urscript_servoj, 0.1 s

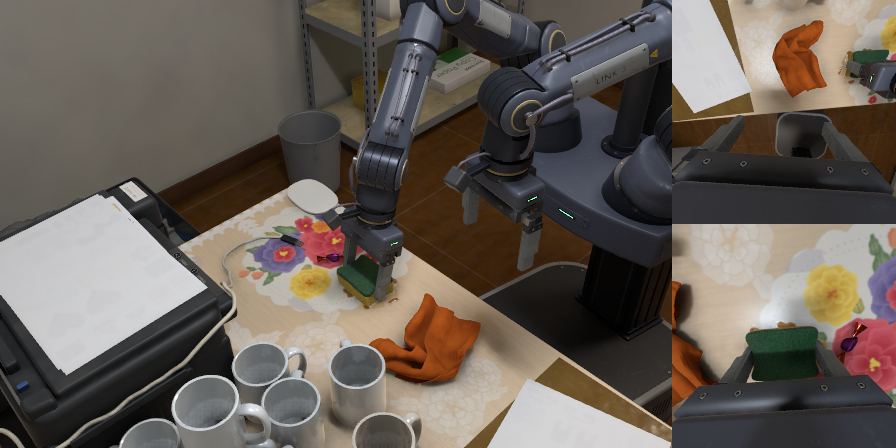R joints -19 61 3 73 -34 46 34, 596 -6 22, 21 3 -98, 13 -99 0, 79. L joints -13 25 -6 83 -18 75 13, 496 209 221, 0 0 -100, 0 -100 0, 110. Torso joints 427. Camera 1045 776 893, -35 -69 -64, -86 50 -6
servoj([-0.3290, 1.0673, 0.0470, 1.2689, -0.5880, 0.8000, 0.5989]) # right
rq_move(71) # right
servoj([-0.2348, 0.4413, -0.1122, 1.4569, -0.3107, 1.3059, 0.2228]) # left
rq_move(0) # left
set_torso([0.427])

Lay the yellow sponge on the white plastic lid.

servoj([-0.3283, 1.1121, 0.0539, 1.1825, -0.5789, 0.8397, 0.5758]) # right
rq_move(74) # right
servoj([-0.2348, 0.4421, -0.1120, 1.4552, -0.3105, 1.3070, 0.2225]) # left
